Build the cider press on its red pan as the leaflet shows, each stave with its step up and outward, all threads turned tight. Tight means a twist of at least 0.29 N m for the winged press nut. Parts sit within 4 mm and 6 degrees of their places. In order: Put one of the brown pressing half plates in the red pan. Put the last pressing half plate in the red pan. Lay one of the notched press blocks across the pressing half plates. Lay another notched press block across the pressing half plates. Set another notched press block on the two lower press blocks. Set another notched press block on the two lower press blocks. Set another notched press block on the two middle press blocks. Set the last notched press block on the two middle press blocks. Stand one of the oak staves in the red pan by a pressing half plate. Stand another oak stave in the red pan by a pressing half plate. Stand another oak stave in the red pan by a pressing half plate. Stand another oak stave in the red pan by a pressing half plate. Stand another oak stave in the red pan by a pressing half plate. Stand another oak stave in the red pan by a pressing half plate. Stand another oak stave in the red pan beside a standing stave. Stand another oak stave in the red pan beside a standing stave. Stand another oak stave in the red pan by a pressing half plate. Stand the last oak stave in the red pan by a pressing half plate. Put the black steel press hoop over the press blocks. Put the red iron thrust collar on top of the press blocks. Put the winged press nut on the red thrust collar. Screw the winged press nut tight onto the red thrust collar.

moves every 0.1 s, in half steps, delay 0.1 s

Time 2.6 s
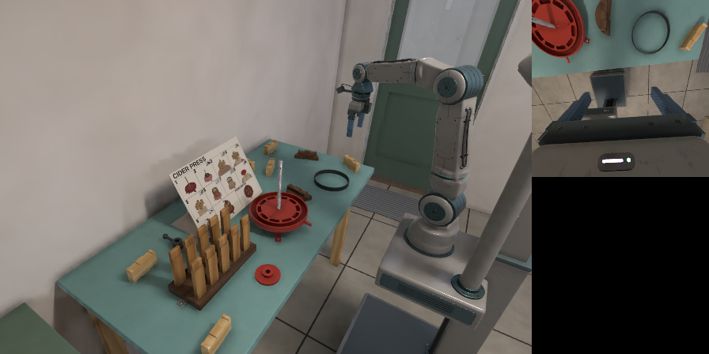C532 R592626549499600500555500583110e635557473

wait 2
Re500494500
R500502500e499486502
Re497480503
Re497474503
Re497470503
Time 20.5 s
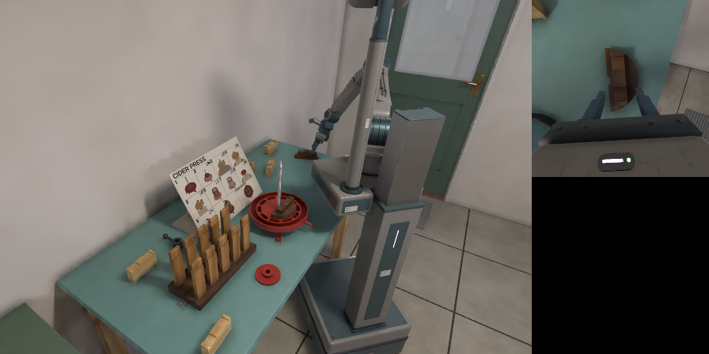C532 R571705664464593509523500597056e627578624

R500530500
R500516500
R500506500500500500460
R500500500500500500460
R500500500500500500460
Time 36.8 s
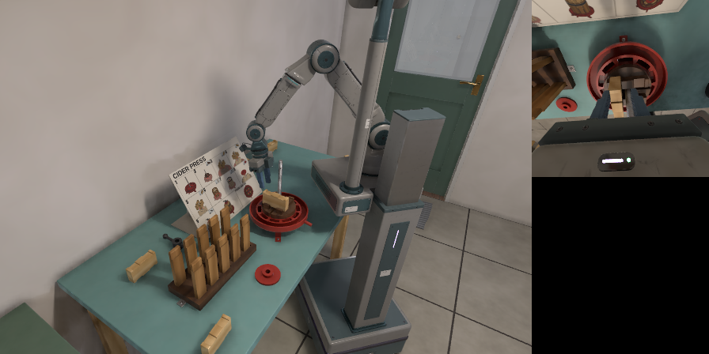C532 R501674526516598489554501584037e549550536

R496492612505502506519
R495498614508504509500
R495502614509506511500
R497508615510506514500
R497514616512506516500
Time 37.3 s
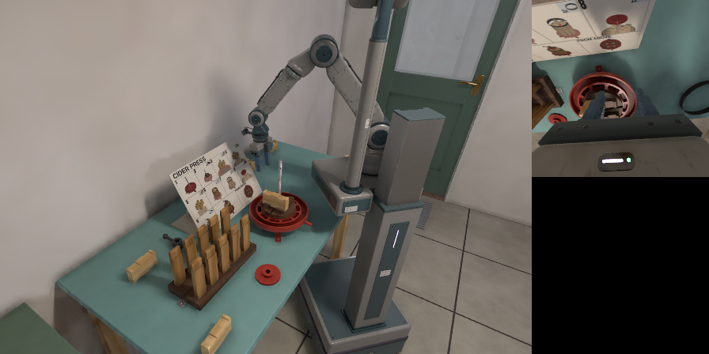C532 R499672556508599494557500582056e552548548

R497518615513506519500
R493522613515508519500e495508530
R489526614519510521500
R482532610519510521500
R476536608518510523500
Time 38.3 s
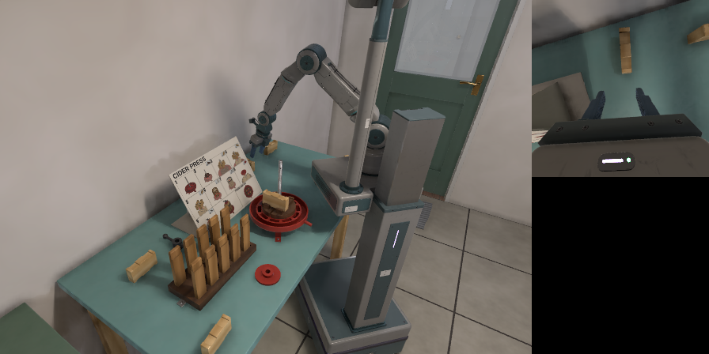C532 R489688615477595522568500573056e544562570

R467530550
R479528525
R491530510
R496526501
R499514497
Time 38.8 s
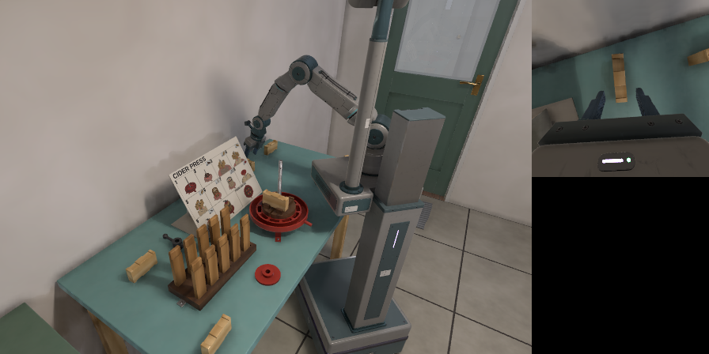C532 R481696627474593526570500572056e539573578

R501504498
hold
hold
hold
R500512500
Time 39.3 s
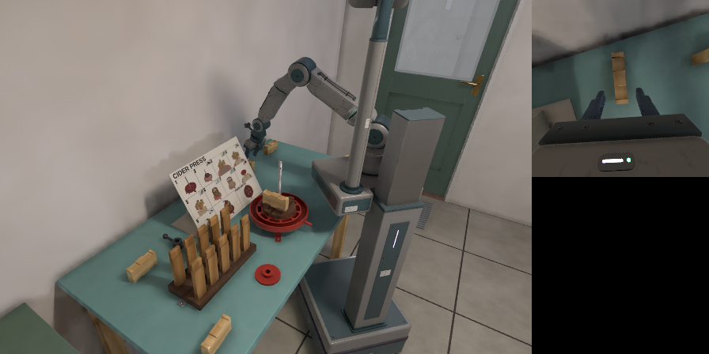C532 R481698627473593526570500572056e538574578

R501528503
R501544503
R502552501
R500544500
R500532500
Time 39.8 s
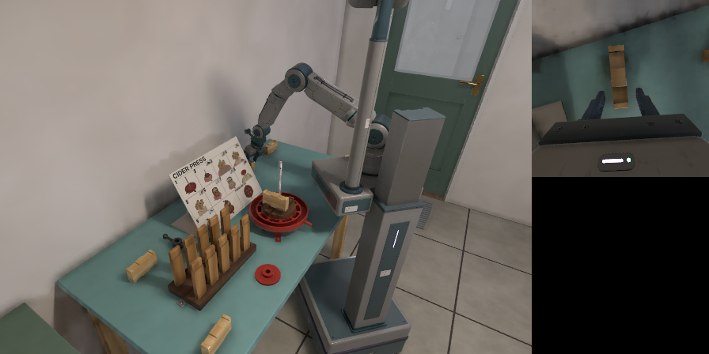C532 R481708627474593526570500572056e536580580

R502516501
R502506501500500500460
R500500500500500500460
R500500500500500500460
R499500502500500500490
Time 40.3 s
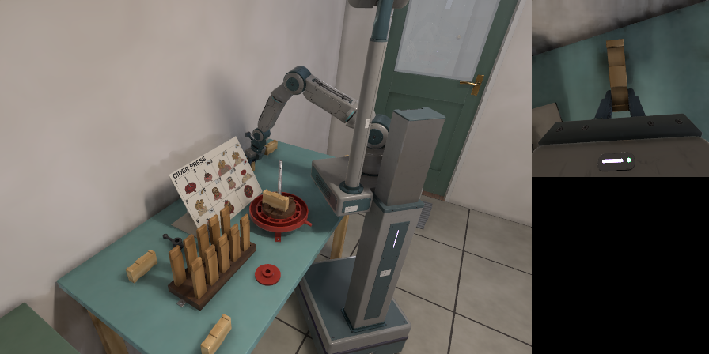C532 R481711627474593526570500572026e534584581

R500496500500500500490
R500484500500500500490
R501468498
R508464496502492501500
R518468491500482500500
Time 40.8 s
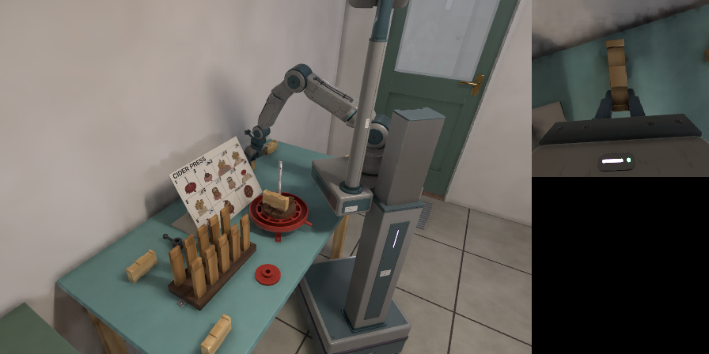C532 R481707627473593526569500572026e535581581

R533468481498462499500
R547460471500444500500
R557456459499432502500
R561456448497424501500
R562458442498422499500
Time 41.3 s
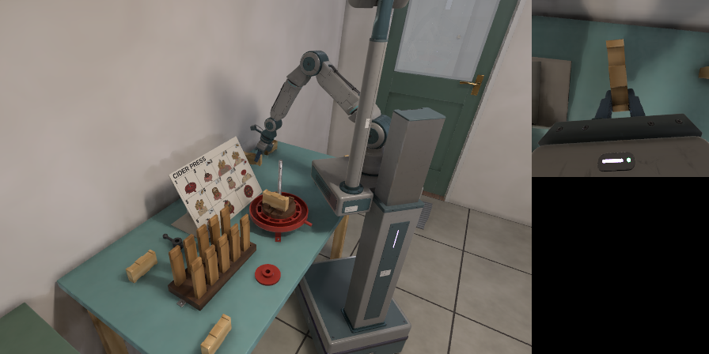C532 R493697620465593512530500595026e552569593

R563460440498422499500
R560462435497422501500
R559464433497422501500
R557466428499422502500
R554468423500420500500
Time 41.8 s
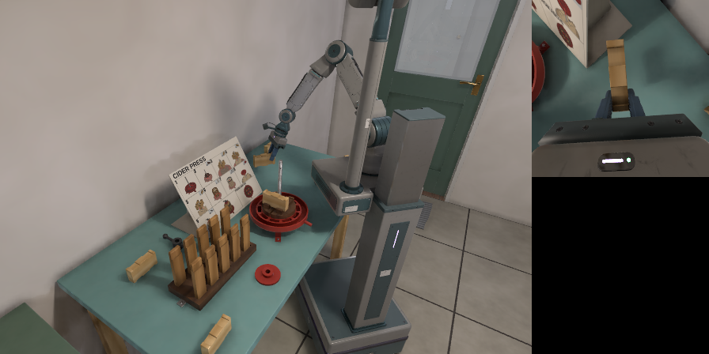C532 R509687603466593485459500591026e580563609

R549472417498422499500
R546476416498422499500
R541478412498422499500
R533478408498422499500
R526480405498422499500
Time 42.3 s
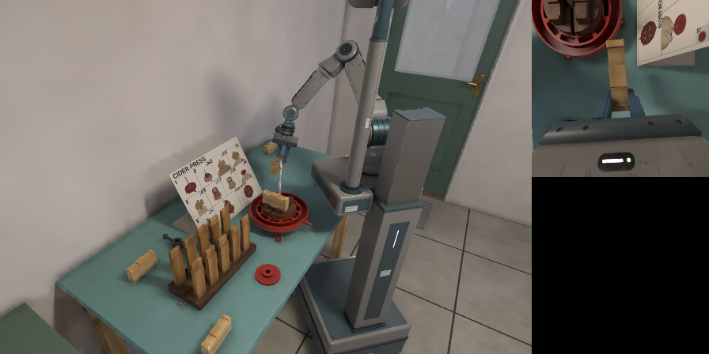C532 R521680580485593467409500541026e592565614

R518484405498422499500
R508486402498422499500
R499488403498424499500
R489490404500424500500
R480492404500424500500
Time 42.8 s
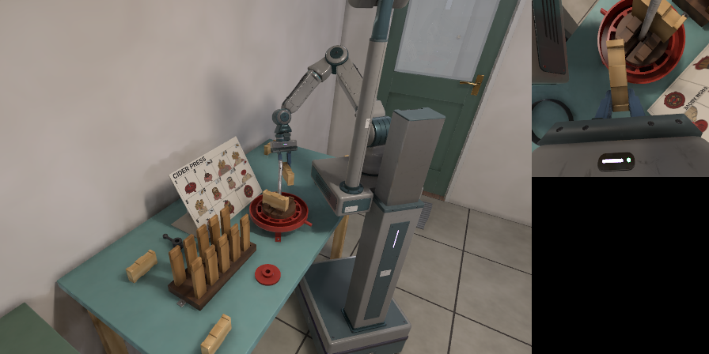C532 R524676555511593465405500470026e580569614

R469494406498426499500
R463496413498430499500
R463500432499444502500
R470504450499460502500
R483512474500478500500
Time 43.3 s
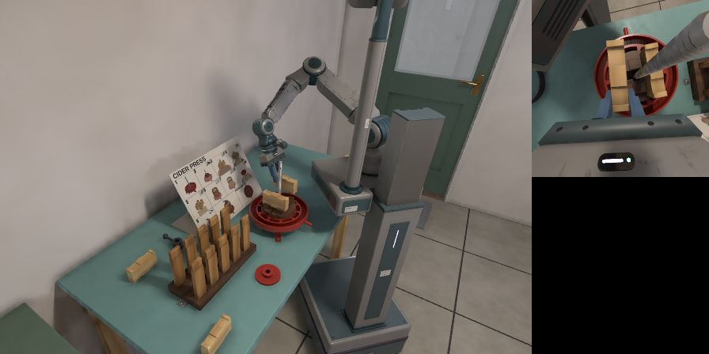C532 R516676534529593477437500422026e553579603

R492520491500490500500
R499526497
R500526500
R500516500
hold
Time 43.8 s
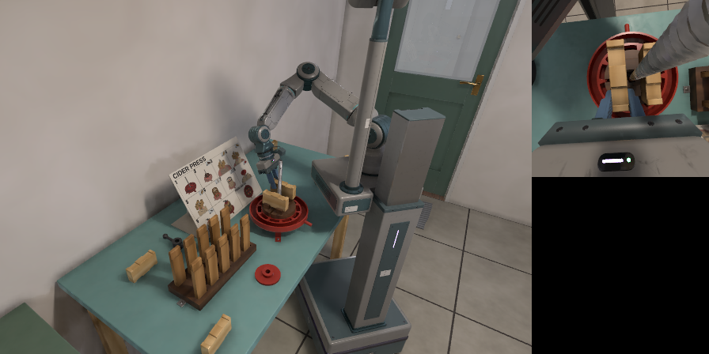C532 R513682530531593480446500416026e547584599

hold
hold
R500500500
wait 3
R503508499
R503514499498500499500
R503518499
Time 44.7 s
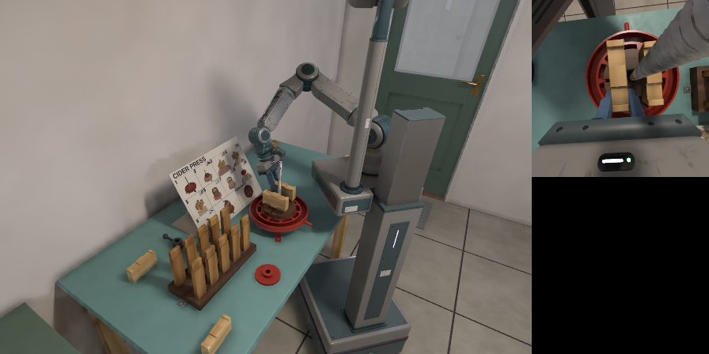C532 R514683530531593480446500416026e546585599

R502516501
R500514500
R500512500
R500514500
hold
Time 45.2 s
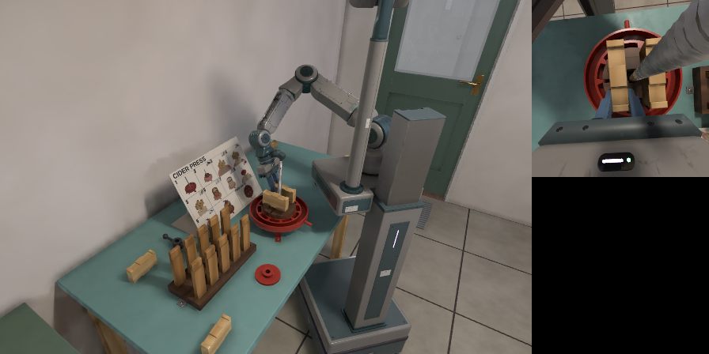C532 R514686530531593479446500416026e545587599

hold
hold
hold
R500500500
R500490500
R501480503
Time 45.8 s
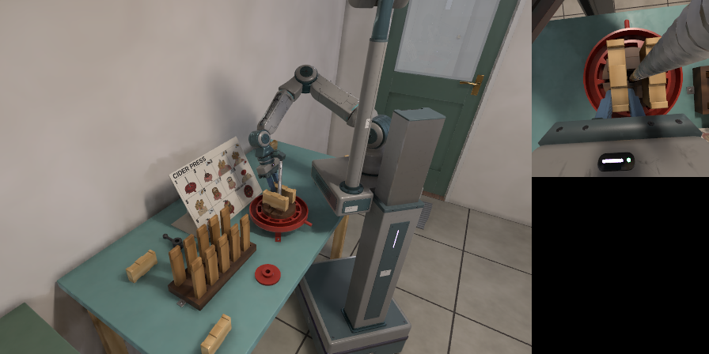C532 R514686530531593479446500416026e545587599

R503474503
R502482501
R500494500
hold
hold
hold
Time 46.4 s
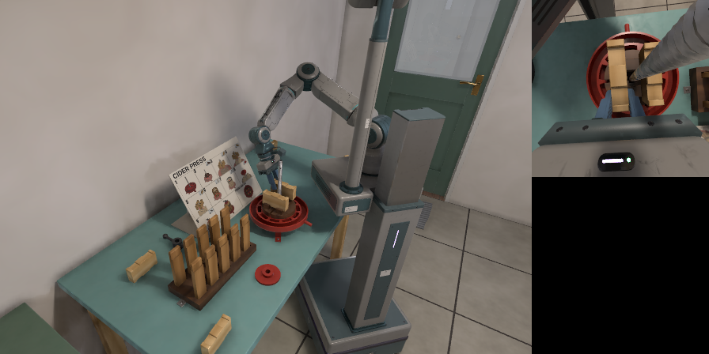C532 R514682530531593479446500416026e547584599

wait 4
R503504503
R505510506
R505512506
R503512505
R501510503
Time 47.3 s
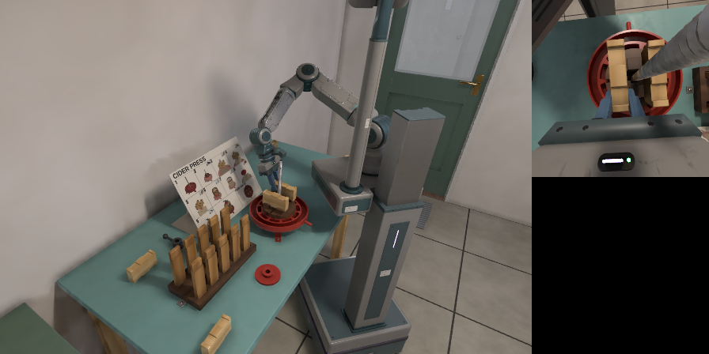C532 R514684531531593479446500416026e547585600

R500506500
R499504496
R498502493
R496502492
R495500494
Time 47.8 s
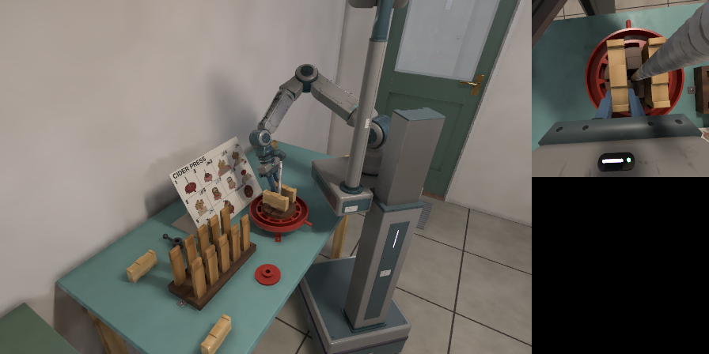C532 R514686531531593479446500416026e546586600

R499502497
R500506500
R500508500
R500508500
hold
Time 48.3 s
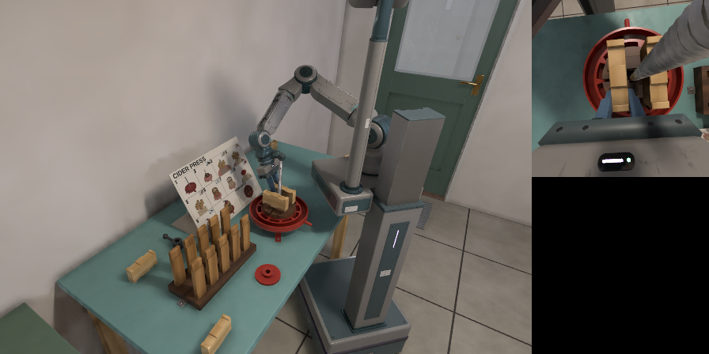C532 R514687530531593479446500416026e545587599

hold
hold
R500504500
hold
hold
R500504500500500500511
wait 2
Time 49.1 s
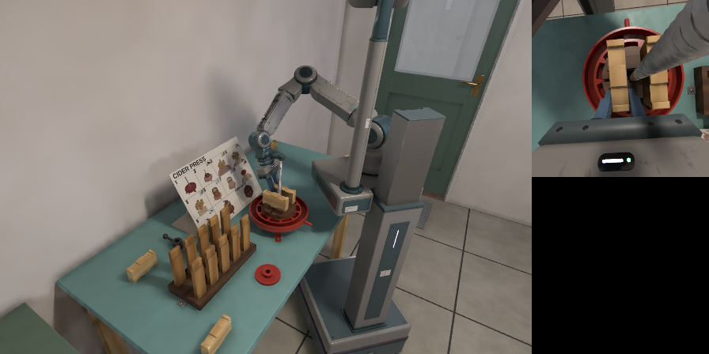C532 R514687530532593479446500416037e544588599

hold
R499490504
R492474506
R486456510
R483444515500502500500
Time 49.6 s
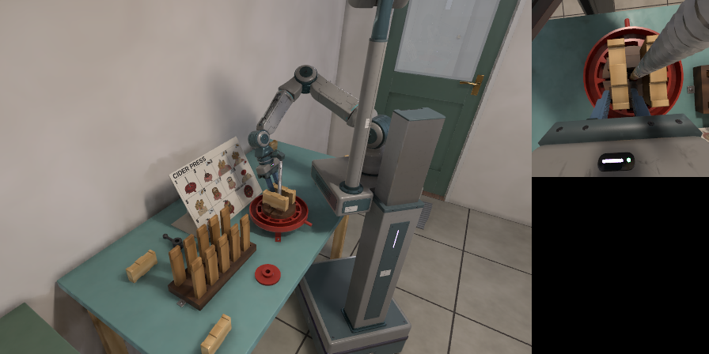C532 R513685531531593479446499416037e545587599

R490444530502512501500e534470517
R506454552503530503500
R528470572505546506500
R543484583506558506500
R550496587509566505519
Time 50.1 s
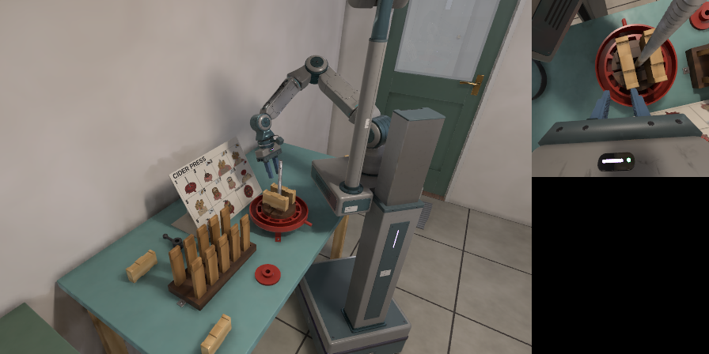C532 R513673542524594475430500429037e558576605

R556502587509570505500
R561508586509572505500
R563512585511572504500
R566514584513572500500
R566516582511572497500
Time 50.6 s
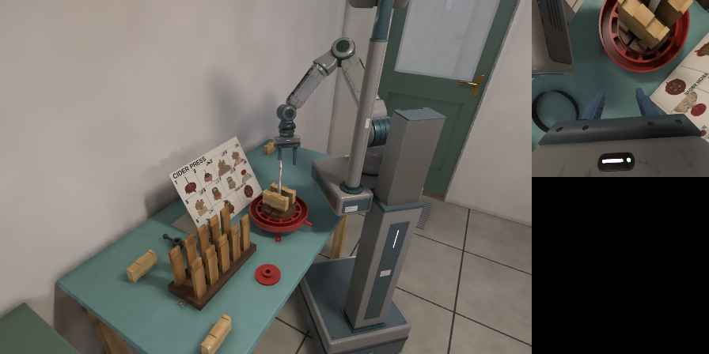C532 R527674563505596474402499480056e586559608

R569518581511572497500
R573518580511572497500
R574518578512572495500
R574520578511572493500
R576520577509572490500
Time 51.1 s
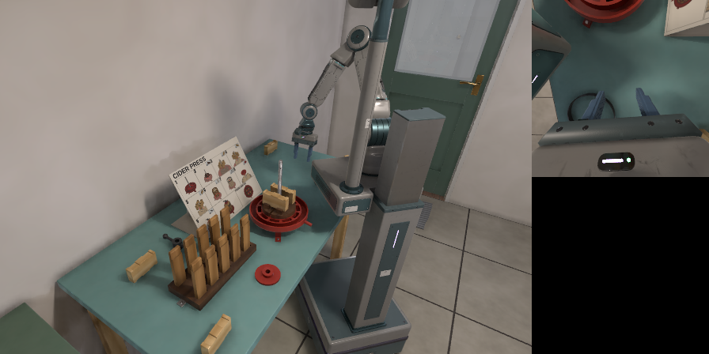C532 R548679587492599487415500552056e599547598

R579518574509572490500
R580518572508572488500
R580518572506572487500
R582520572504574487500
R583520568502574488500
